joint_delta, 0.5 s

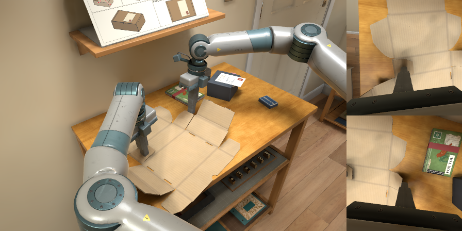R joints 108 28 -108 74 -71 80 -137, 732 -185 49, 5 9 -99, 0 -100 -9, 0. L joints 98 20 -94 72 99 -83 53, 730 73 20, 6 -13 -99, 1 -99 13, 0. Torso joints 527. Base. Camera 224 455 668, 54 -57 -62, -74 -67 -3

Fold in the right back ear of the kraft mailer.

R485441518487514472541501 L497499500501500504501500 T499 B500500500
